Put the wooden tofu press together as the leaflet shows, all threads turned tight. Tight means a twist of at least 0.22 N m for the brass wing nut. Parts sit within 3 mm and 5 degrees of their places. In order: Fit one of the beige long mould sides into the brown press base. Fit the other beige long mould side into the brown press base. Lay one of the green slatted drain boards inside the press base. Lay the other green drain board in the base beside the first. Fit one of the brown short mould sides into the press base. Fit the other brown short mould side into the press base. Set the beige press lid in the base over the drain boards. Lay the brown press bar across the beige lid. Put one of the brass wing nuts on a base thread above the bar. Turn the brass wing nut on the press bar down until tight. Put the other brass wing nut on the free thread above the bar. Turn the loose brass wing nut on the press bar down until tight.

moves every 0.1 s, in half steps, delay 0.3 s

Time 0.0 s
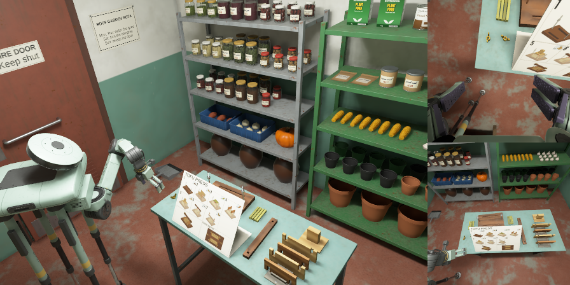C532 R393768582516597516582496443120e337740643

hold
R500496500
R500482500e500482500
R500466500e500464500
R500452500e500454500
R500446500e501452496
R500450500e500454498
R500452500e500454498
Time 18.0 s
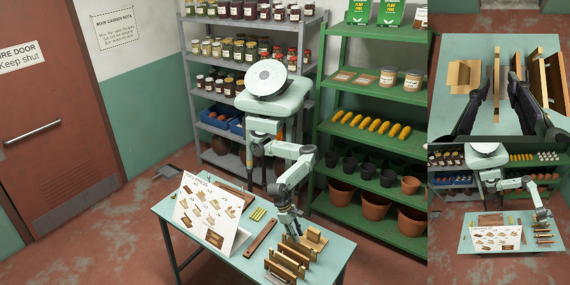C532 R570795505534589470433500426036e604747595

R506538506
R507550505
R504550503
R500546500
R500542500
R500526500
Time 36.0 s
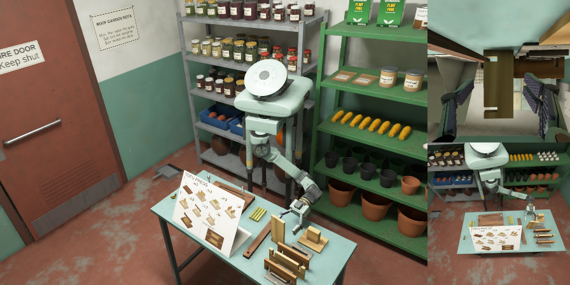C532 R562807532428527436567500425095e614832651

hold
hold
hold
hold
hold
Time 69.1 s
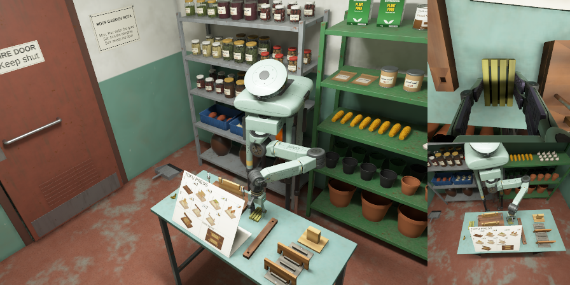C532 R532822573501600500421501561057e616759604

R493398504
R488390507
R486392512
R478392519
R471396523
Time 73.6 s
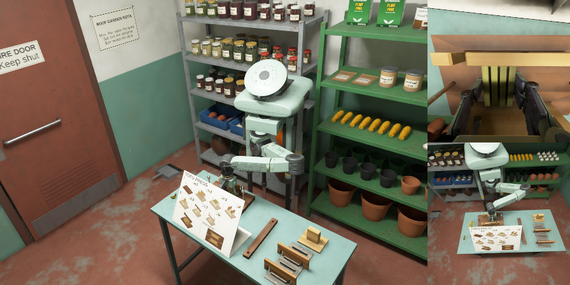C532 R495815604500600501421500561058e582750582

hold
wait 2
R500470500
R500442500
R502426499
R498424501e495474507
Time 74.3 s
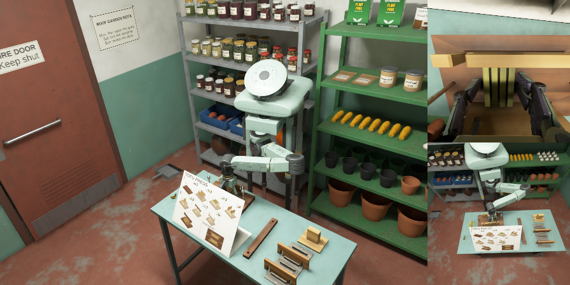C532 R495815604500600500421500561072e582750582

R488422507
R475418516502502499500
R453422531
R434424542499502498500e414450493
R423432550499502498500e393472484
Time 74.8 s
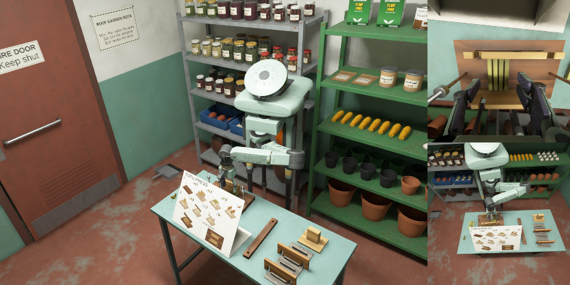C532 R494797605499600500421500561072e582742584

R418438555500504500500e387480487
R415448557e381486493
R411458559500502500500e378490499
R406476562501502502500e382488511
R404496563501504502510e387488519
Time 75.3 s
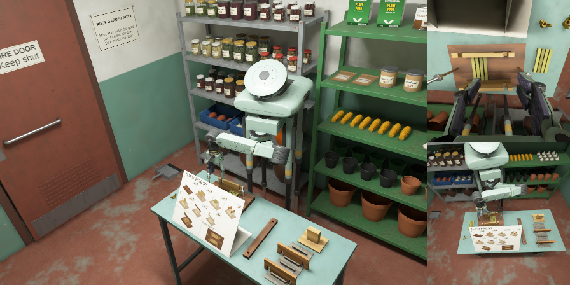C532 R479780615500600500422500562072e559732582

R410524560e386520513
R420554554500502500500e396540507
R438582541501502502500
R455600530501504502500
R471608518
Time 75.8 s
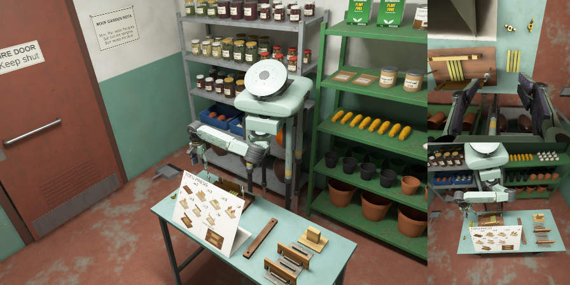C532 R453774632501600500424500565079e528731585

R481612511
R490604506499502503500
R497586504
R501552502501502502500
hold
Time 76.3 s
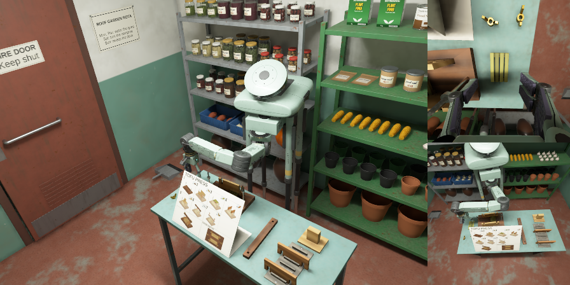C532 R442799640501600500425501566082e513742585

hold
hold
R499522494500498500500e500516496
R499544487e501528493
R500556488
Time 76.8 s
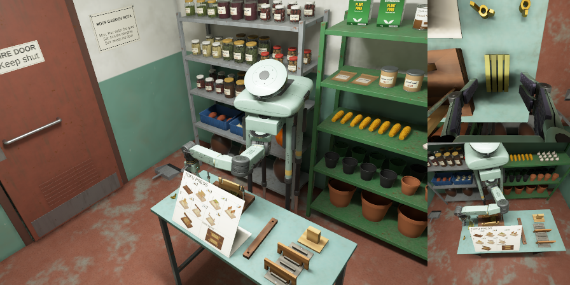C532 R441811640500600501426500567082e512747584

R500548496498500501500
R500532500
hold
hold
hold
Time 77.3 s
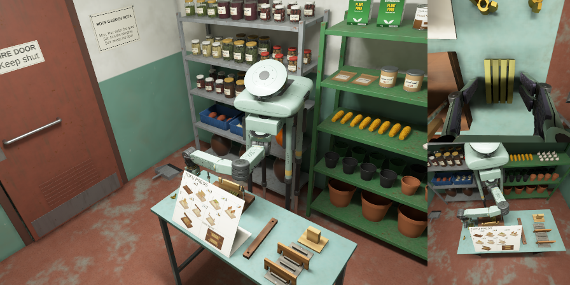C532 R441821638500600500425500566082e512753583

R501500502500500500460
R500500500500500500460
R500500500500500500460
R500500500500500500460
R500500500500500500460
